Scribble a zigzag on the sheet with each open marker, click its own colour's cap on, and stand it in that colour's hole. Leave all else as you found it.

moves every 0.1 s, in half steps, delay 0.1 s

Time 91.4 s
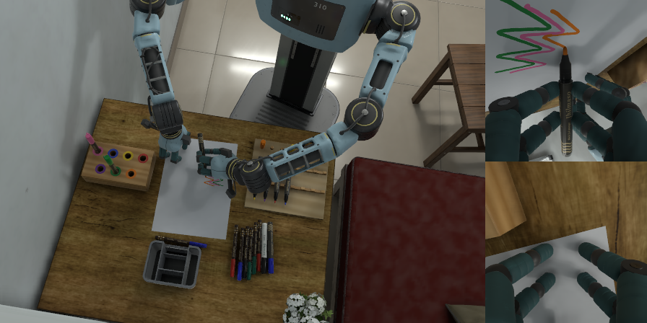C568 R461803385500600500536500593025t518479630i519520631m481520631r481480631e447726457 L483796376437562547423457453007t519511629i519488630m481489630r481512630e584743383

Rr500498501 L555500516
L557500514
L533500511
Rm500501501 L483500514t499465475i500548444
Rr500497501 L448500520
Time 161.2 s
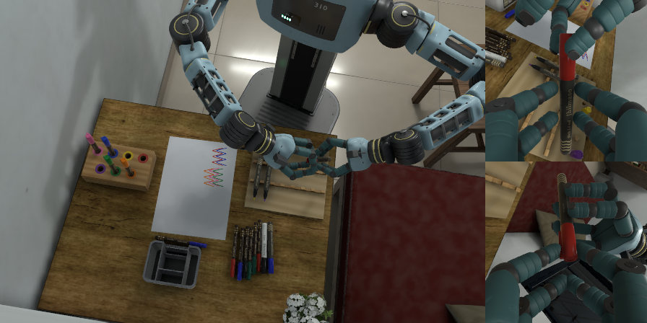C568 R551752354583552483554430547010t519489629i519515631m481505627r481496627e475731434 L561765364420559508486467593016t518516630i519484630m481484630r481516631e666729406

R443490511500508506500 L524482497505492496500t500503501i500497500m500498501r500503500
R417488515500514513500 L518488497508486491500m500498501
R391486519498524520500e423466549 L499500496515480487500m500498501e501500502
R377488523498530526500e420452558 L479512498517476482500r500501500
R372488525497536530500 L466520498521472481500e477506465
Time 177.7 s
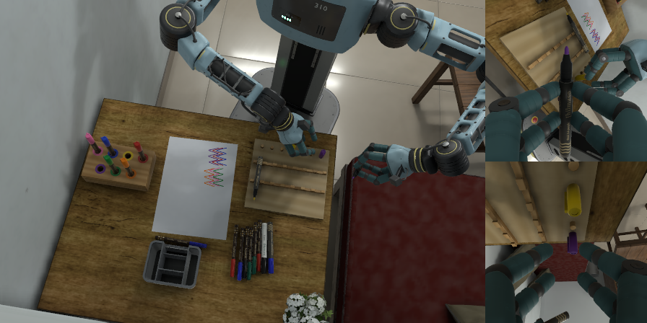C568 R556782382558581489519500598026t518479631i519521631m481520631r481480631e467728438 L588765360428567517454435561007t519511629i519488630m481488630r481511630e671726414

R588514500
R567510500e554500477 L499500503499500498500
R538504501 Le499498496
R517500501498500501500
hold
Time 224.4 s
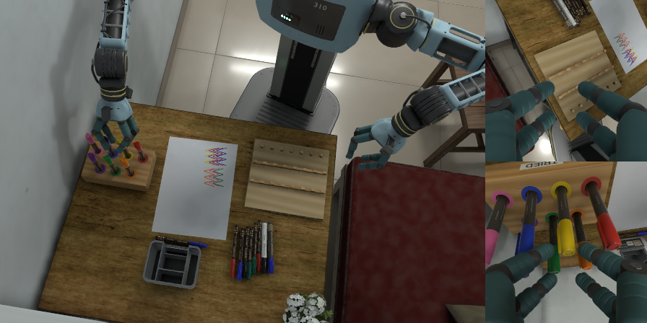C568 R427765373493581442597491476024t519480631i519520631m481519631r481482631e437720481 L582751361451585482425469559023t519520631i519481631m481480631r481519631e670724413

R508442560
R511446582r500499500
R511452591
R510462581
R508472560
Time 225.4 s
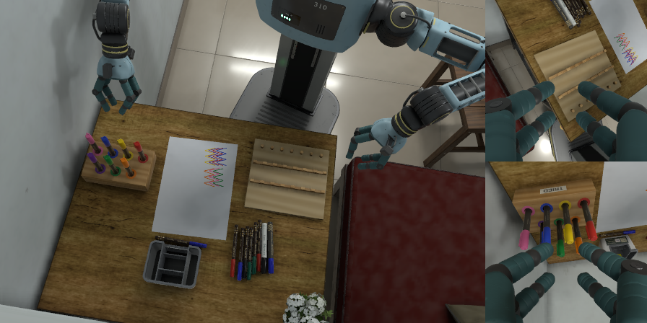C568 R429750393493581442597491476025t519480631i519521631m481520631r481479631e435719500 L582751361451585482425469559023t519520631i519481631m481480631r481519631e670724413

hold
hold
hold
hold
hold
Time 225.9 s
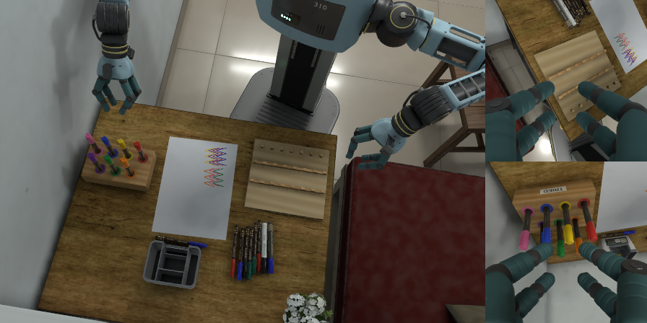C568 R429750393493581442597491476025t519480631i519521631m481520631r481479631e435719500 L582751361451585482425469559023t519520631i519481631m481480631r481519631e670724413

hold
hold
hold
hold
hold
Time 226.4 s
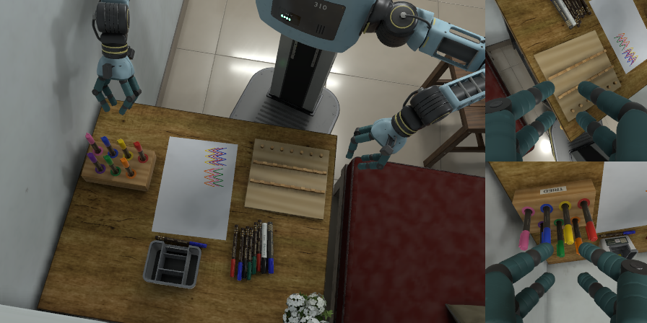C568 R429750393493581442597491476025t519480631i519521631m481520631r481479631e435719500 L582751361451585482425469559023t519520631i519481631m481480631r481519631e670724413

done
